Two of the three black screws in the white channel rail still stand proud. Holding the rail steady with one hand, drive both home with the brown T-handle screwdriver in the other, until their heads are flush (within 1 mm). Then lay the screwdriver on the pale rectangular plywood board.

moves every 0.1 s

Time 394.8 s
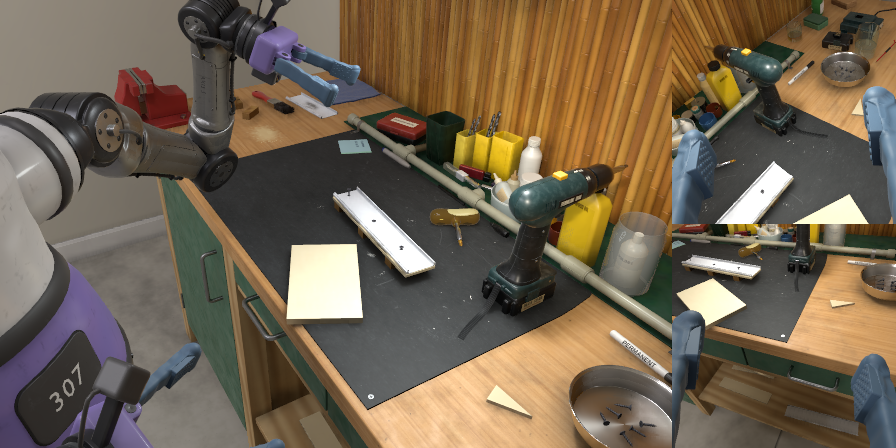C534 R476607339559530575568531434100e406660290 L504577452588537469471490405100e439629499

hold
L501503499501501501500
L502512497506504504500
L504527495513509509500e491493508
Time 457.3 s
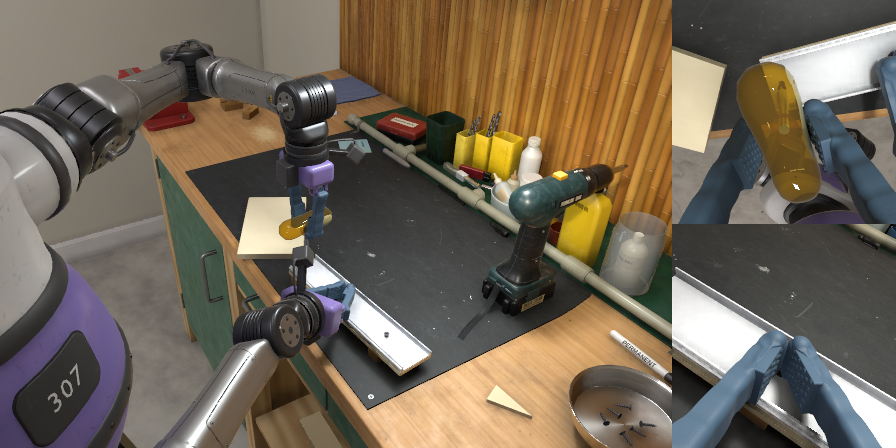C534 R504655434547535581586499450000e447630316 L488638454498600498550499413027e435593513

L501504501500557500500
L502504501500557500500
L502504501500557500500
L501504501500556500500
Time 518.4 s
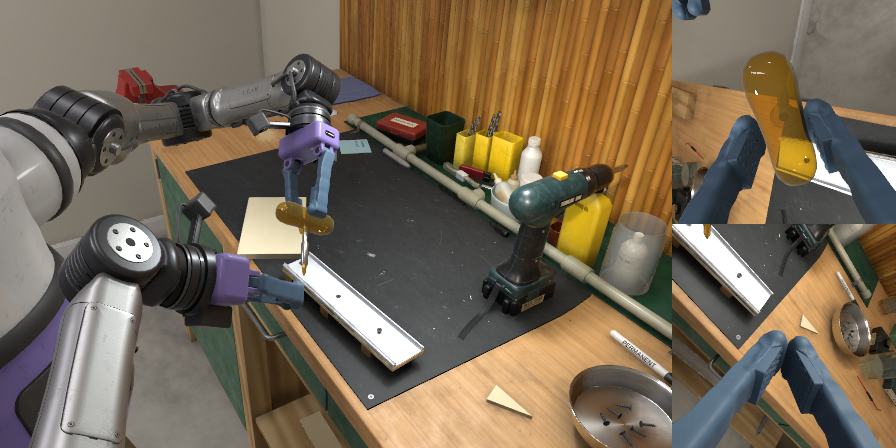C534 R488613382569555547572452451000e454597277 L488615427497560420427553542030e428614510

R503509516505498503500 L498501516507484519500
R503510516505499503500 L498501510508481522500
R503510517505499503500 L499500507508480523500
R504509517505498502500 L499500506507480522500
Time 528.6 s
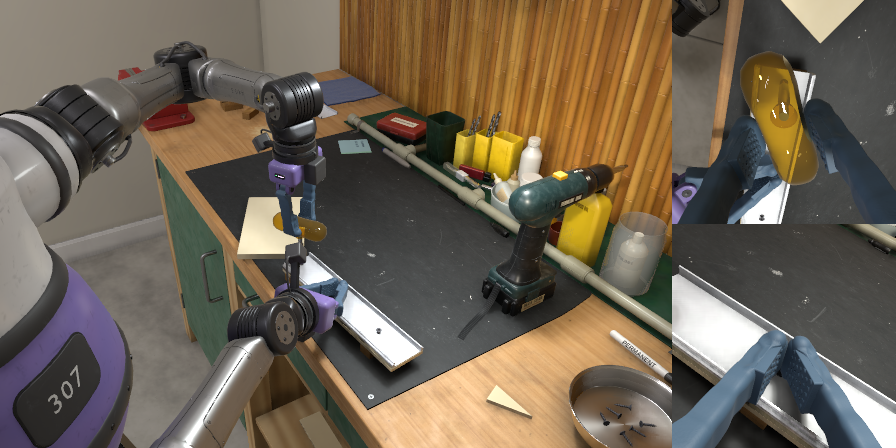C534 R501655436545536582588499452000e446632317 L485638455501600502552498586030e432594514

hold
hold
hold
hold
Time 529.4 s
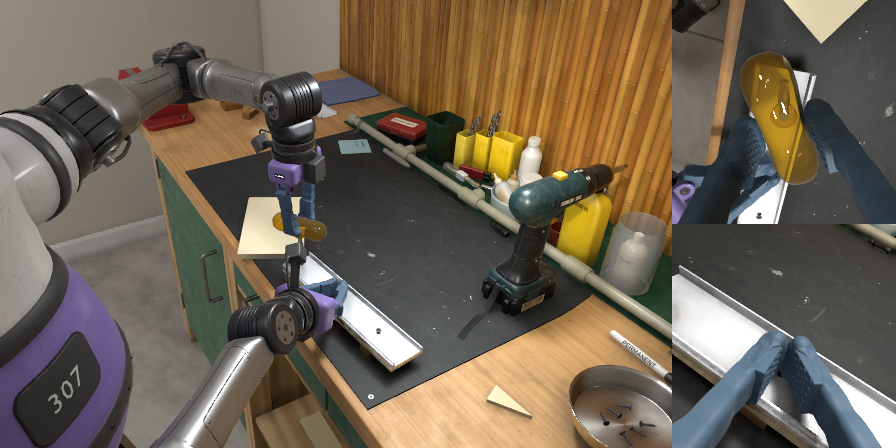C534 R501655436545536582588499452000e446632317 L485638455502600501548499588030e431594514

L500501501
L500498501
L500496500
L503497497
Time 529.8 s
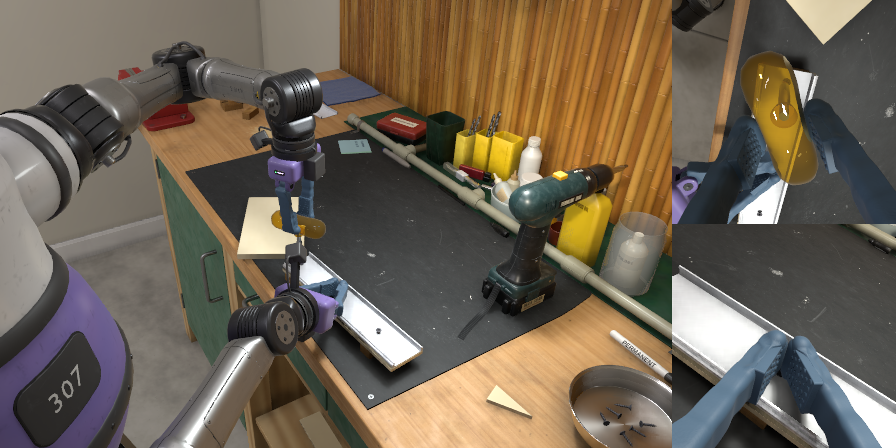C534 R501655436545536582588499452000e446632317 L484636455501600500548500588030e431594514

L506500494
L505504496
L502506499
L501507501
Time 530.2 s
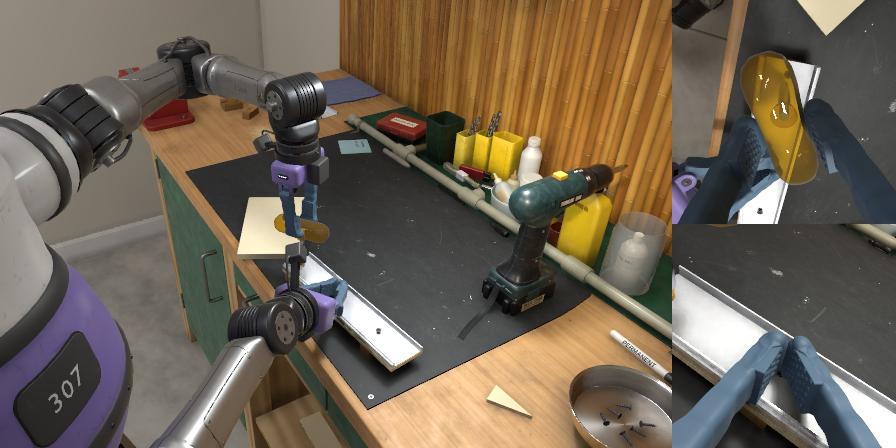C534 R501655436545536582588499452000e446631317 L485637453501600500548500588030e433591514

L501507501
hold
hold
L501503501
L501499501
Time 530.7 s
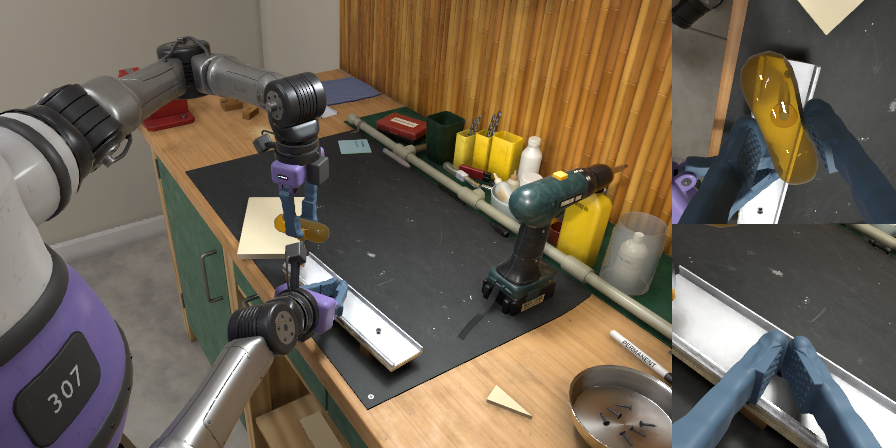C534 R501655436545536582588499452000e446632317 L486637453501600500548500588030e433591514

L501497501
L501496502500496500500
L499498505500480500500
L497500507500462500500
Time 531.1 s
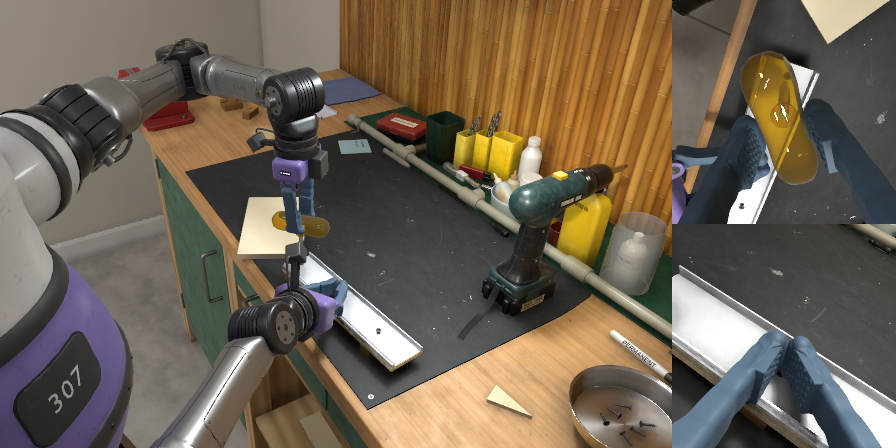C534 R501655436545536582588499452000e446632317 L485636454501600500528500596030e433592514

L497501506500454500500
L499501503500453500500
L501501501500453500500
L502500501500457501500
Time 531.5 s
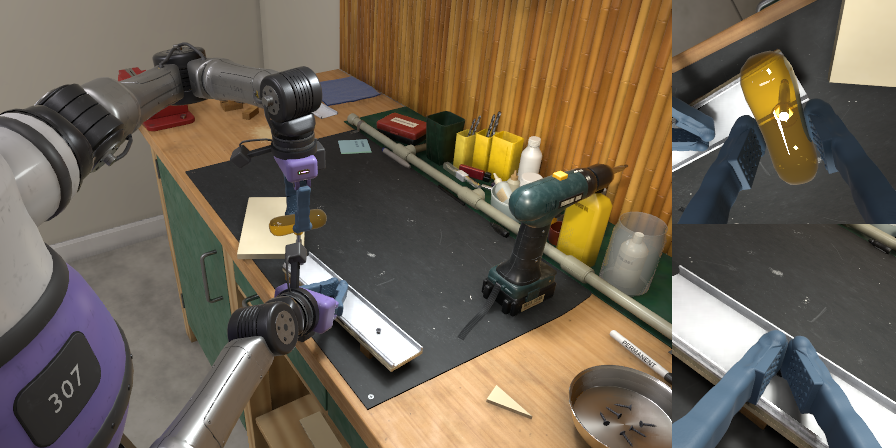C534 R501655436545536582588499452000e446631317 L484636455501600501459499591030e431594514

L501501501499473501500e499496501
hold
hold
L502500501500500500500
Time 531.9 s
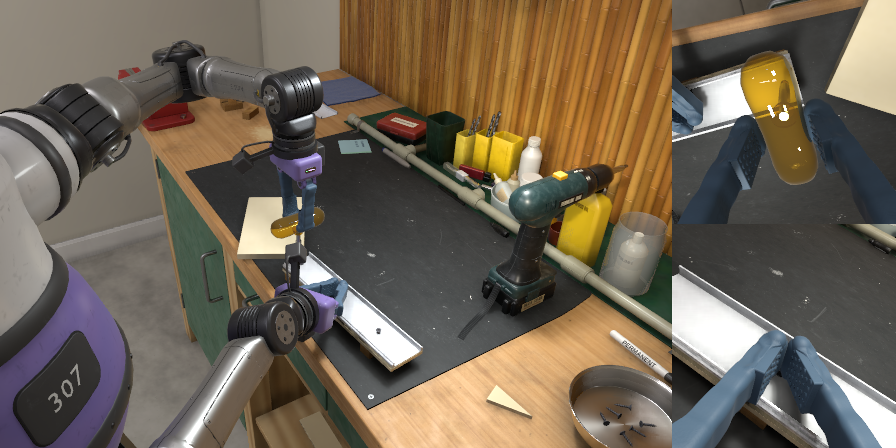C534 R501655436545536582588499452000e446631317 L484636455500600500445500583030e431593514

hold
hold
L502502502
L503504502500500499500
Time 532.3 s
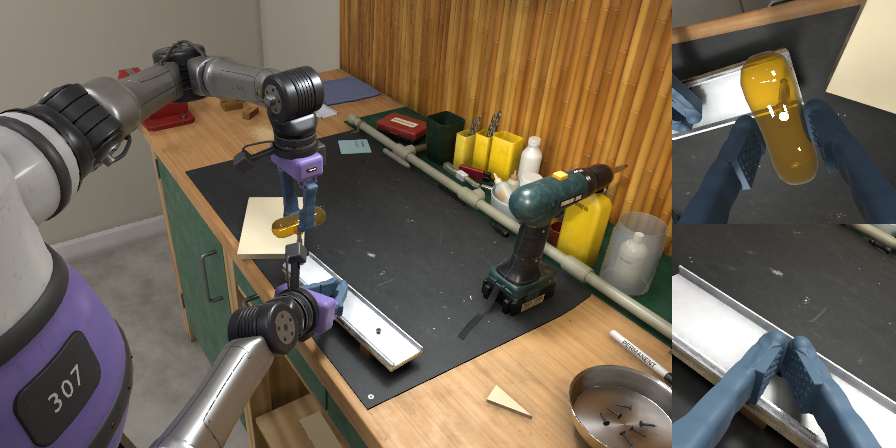C534 R501655436545536582588499452000e446631317 L484636456500600500445500583030e431593514

L503507502
L502507501
L501505501
hold
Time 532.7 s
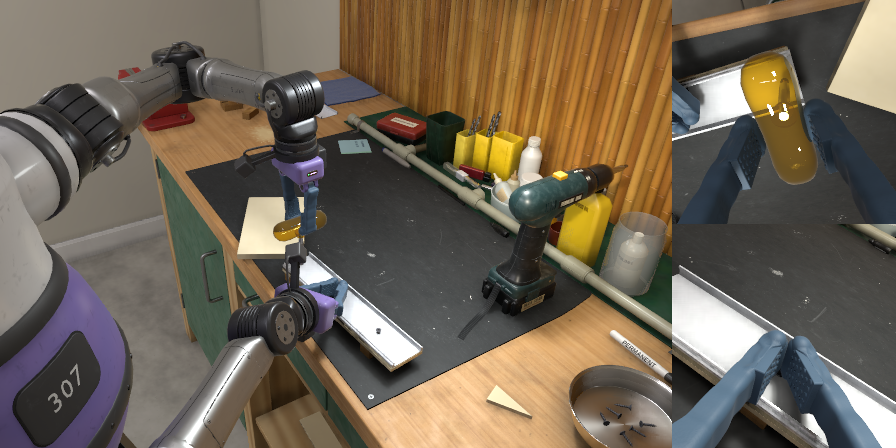C534 R501655436545536582588499452000e446631317 L485638456501600500445501583030e431594514

hold
L500505501500503500500
L500507501499508499500
L500508500499522499500
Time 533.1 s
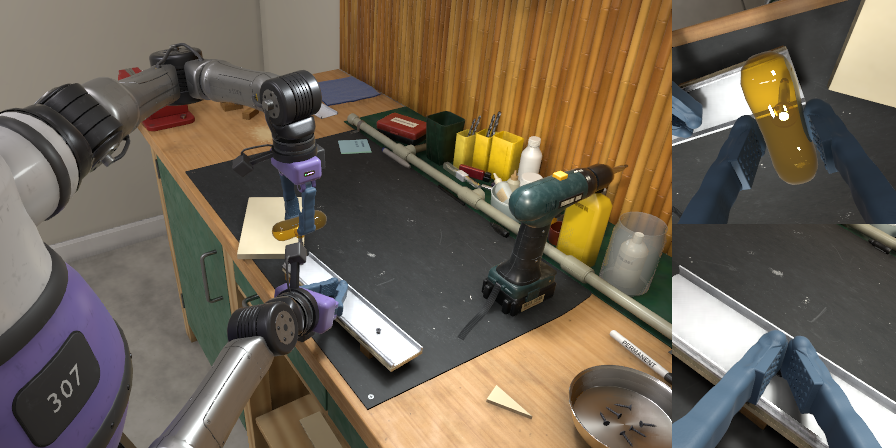C534 R501655436545536582588499452000e446631317 L485638456503600500452502588030e430595514

L500508500499537500500
L500508500500544501500
L500508500500546501500
L500508500499546501500
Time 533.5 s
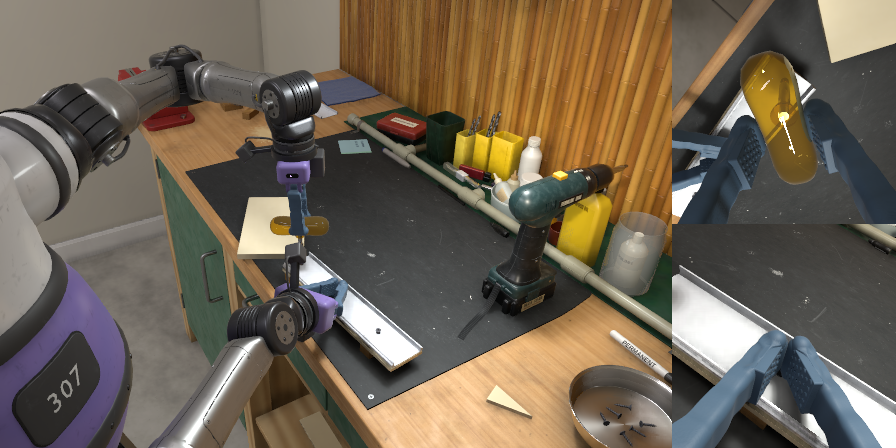C534 R501655436545536582588499452000e446631317 L485638456503600499505501600030e429596514

L499508500499543501500
L499508500500528501500
hold
hold
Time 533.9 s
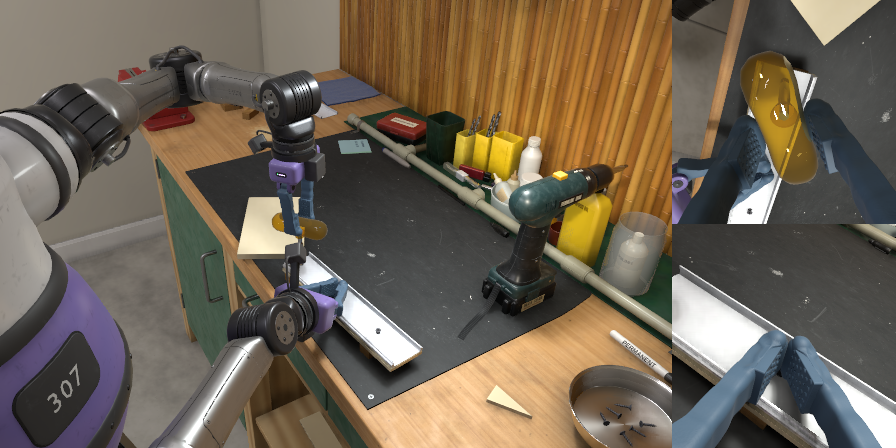C534 R501655436545536582588499452000e446631317 L485638455502600498543500590030e429596514

hold
hold
hold
hold
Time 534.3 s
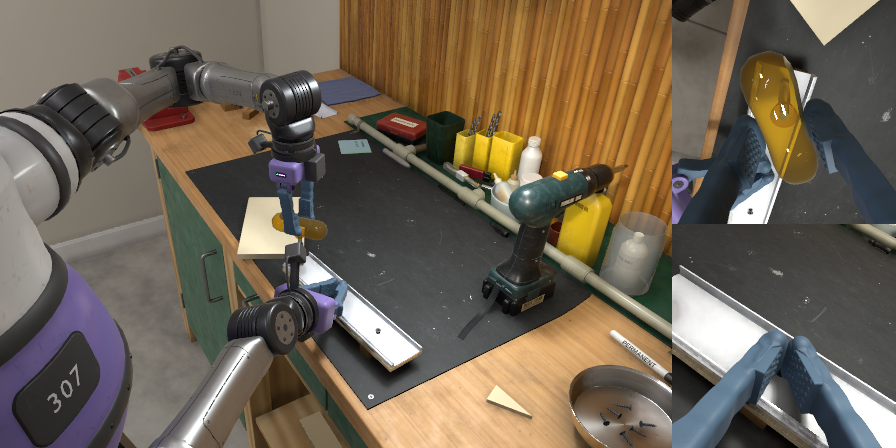C534 R501655436545536582588499452000e446631317 L485638455502600498543500590030e429596514

hold
hold
hold
L500507500498498502500
L500506500498494502500
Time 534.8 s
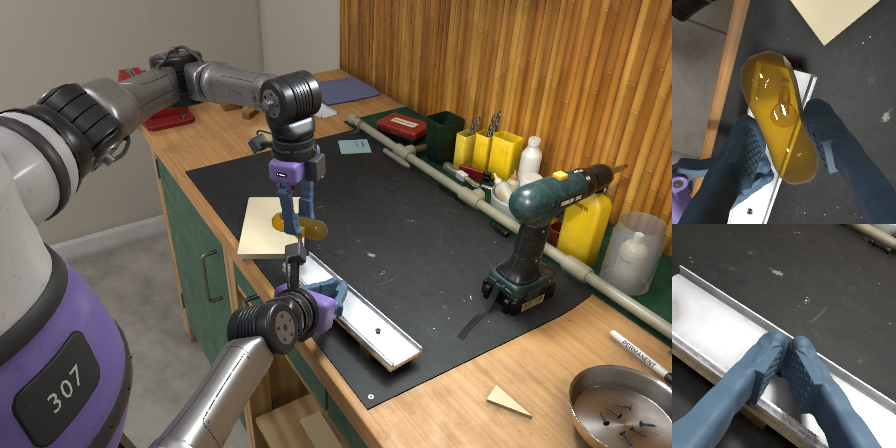C534 R501655436545536582588499452000e446631317 L485638456502600498542501591030e429596514

L499503500
L499500500499499501500
L499496500
L500492500499497501500
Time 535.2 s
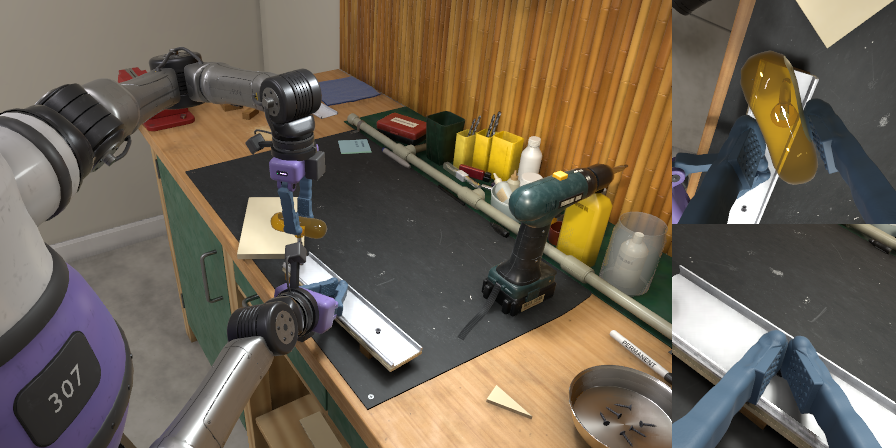C534 R501655436545536582588499452000e446631317 L484637455502600497538502592030e429597514

L502492500499482501500
L505494500500465500500e503493501
L508494499500454500500e507489500
L510492498500449501500
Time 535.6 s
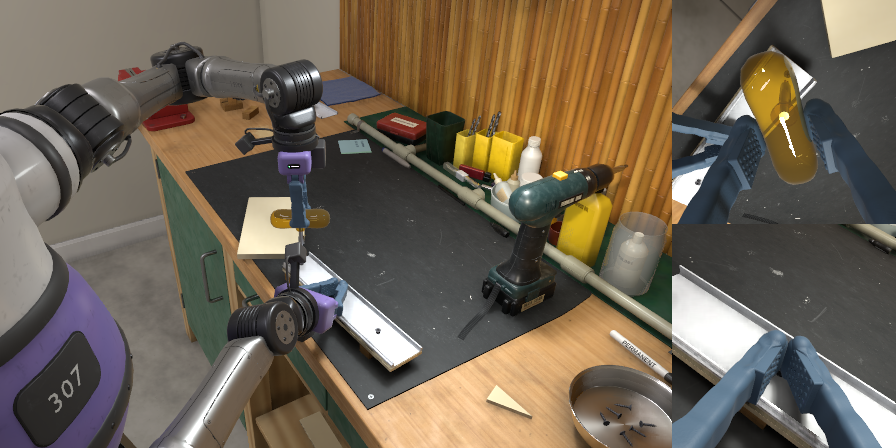C534 R501655436545536582588499452000e446631317 L486633455503600498493503600030e431594514

L514490496500448500500
L518489494500448500500
L521490491499448500500
L523491488499447500500
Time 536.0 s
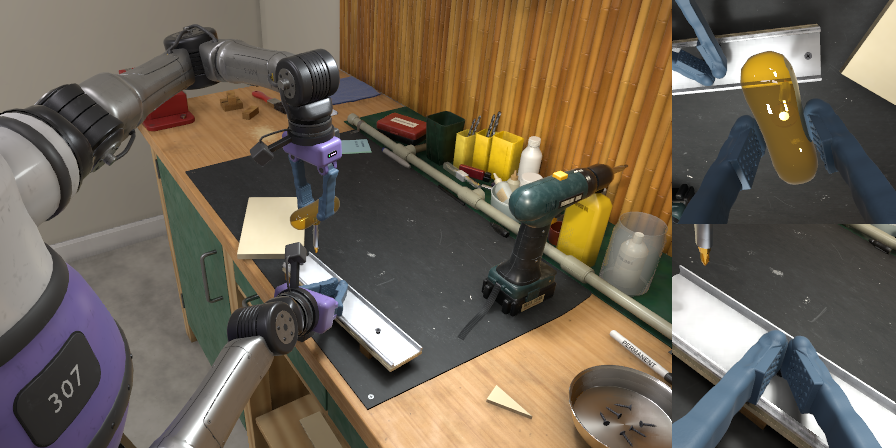C534 R501655436545536582588499452000e446631317 L493628452503600500424502564030e440585512

L523494485500447500500
L523495482500448500500e528471485
L522497480499447500500e527475483
L520499479499447499500e526477481
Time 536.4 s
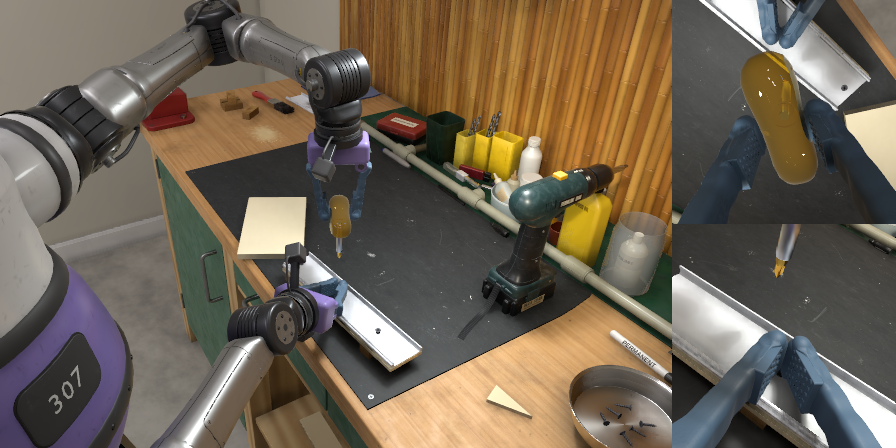C534 R501655436545536582588499452000e447632317 L501626445502600502400502500030e452571506

L519500477500448499500e526477479
L518501476499448500500e525480478
L517501475499447500500e523482477
L515502475500447500500e522483476
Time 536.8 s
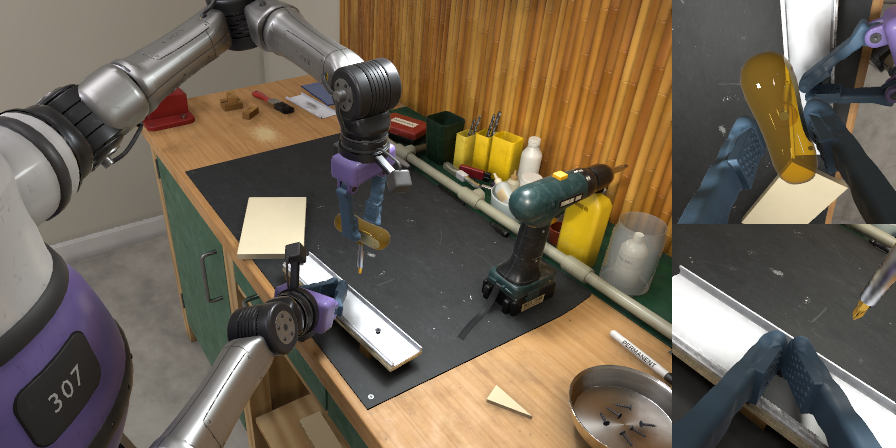C534 R501655436545536582588499452000e446632317 L510625433499600503439502421030e463562495

L512504474500447500500e519478473
L509507473499447499500e516477473
L507508475500447499500e514484476
L506510478500447500500e513490479
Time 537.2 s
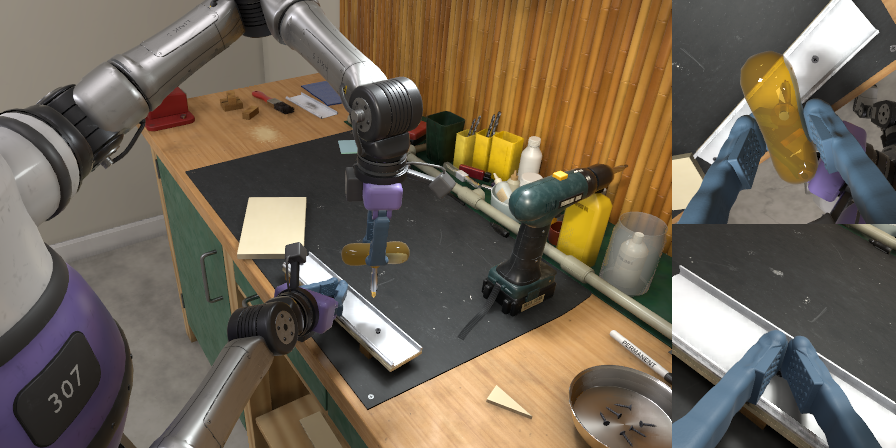C534 R501655436545536582588499452000e446631317 L514628421498600503515503401030e471553484

L504511482499448500500e509492483
L502511485499448500500e507493486
L501509490499447500500e504493489
L501508494500447500500e502493491
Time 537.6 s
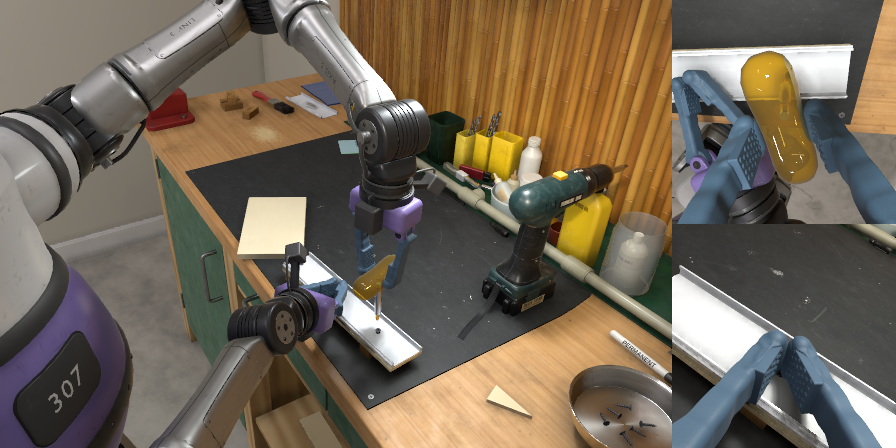C534 R501655436545536582588499452000e446631317 L514632414497600500581502442030e475549477

L502505498500447500500e499492494
L502503500500451500500e498492496
L501502501500470500500
L501502501500490500500
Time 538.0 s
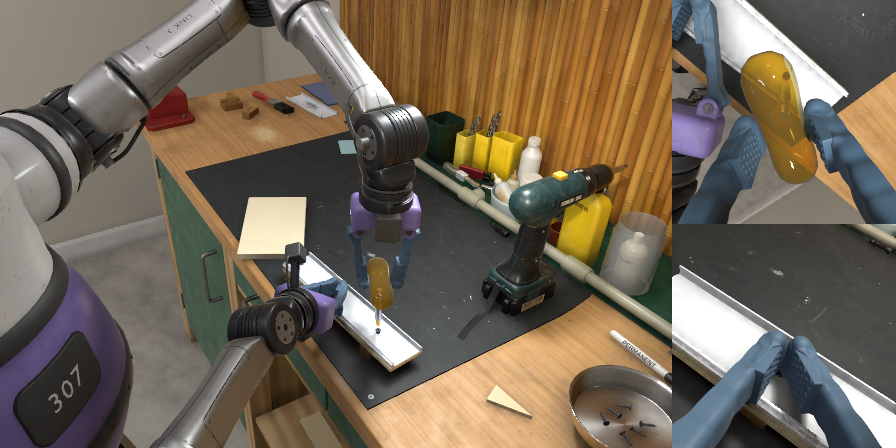C534 R501655436545536582588499452000e446632317 L514634413498600498600502504030e474547475

hold
hold
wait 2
L502501501
hold
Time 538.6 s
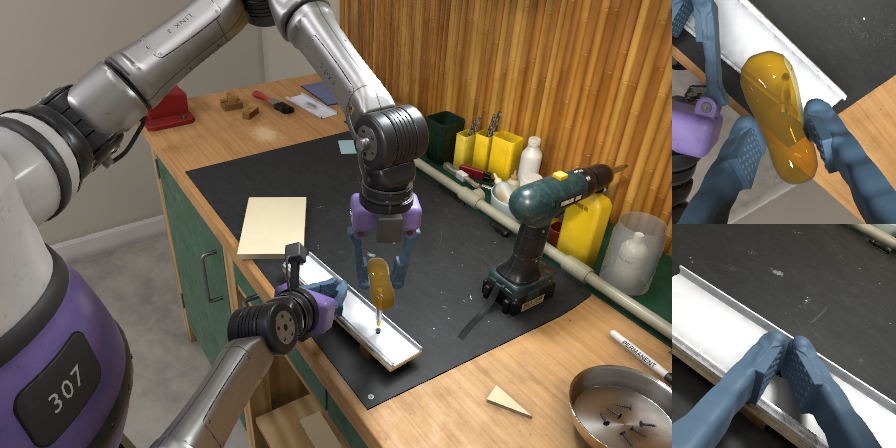C534 R501655436545536582588499452000e446632317 L515634413498600498600502505030e474546475

L502501501
hold
L501501501
L501502501500498501500
L501504501498491502500
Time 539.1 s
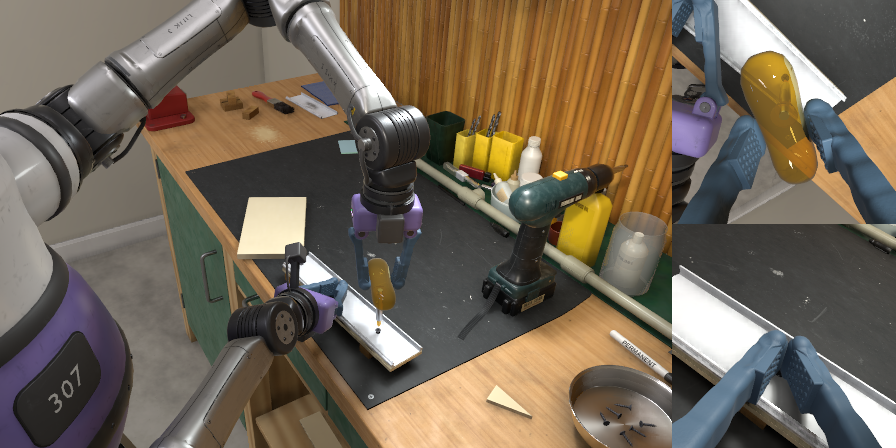C534 R501655436545536582588499452000e446632317 L515634413497600498600503508030e474547475

L500506502497484503500
L500508502498487502500
L501508501
hold
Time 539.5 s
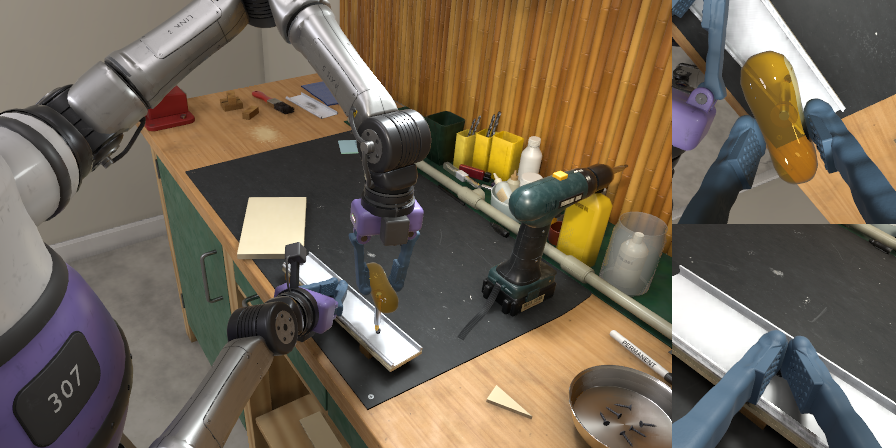C534 R501655436545536582588499452000e446631317 L515636413496600495597505522029e474547475

hold
L501503501
L501500501
L502500501
L503501502
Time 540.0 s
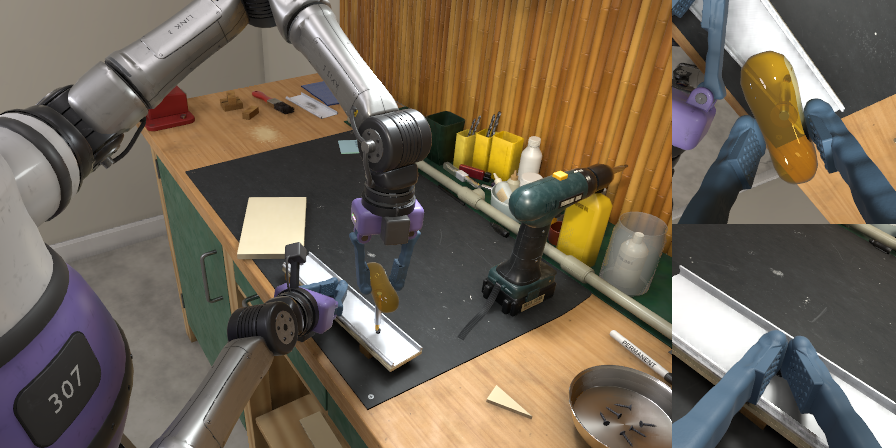C534 R501655436545536582588499452000e446632317 L515636413496600495597505522030e474547475

L503503501
L502506501
L501505501
hold
hold
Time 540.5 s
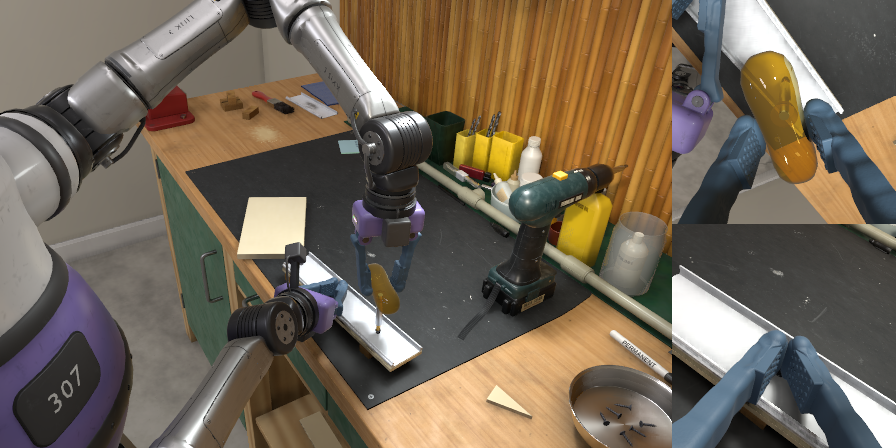C534 R501655436545536582588499452000e446631317 L515636414496600495597505522029e475547475

L500505500500503499500
L499507500501509498500
L500507500501527499500e504507500
L500507500500546500500e505513504
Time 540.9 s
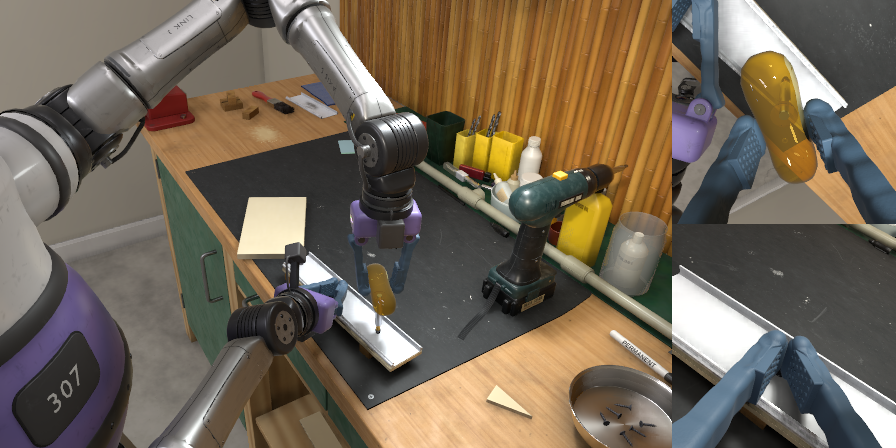C534 R501655436545536582588499452000e446631317 L515636413497600497600503503029e475548474

L500507501500555500500e505514504
L500507501499557500500
L500507501499558501500
L500507501500558501500e504511502
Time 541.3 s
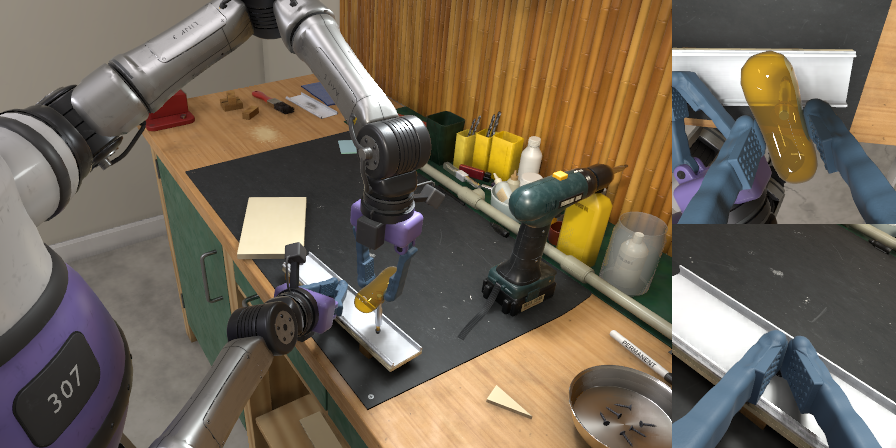C534 R501655436545536582588499452000e446632317 L515637413496600500570503429029e477552475

L500507501500557500500
L500507502499557501500
L501507502499558501500
L501507502499557501500
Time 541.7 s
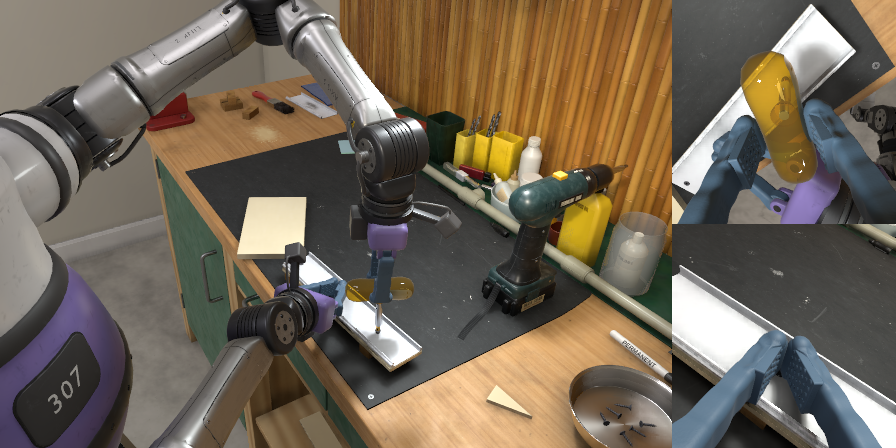C534 R501655436545536582588499452000e446632317 L514637413498600503493503400029e477554476

L501507501500557501500e501501500
L500507501500558500500
L500507501500558500500
L501507502500557501500e499500501
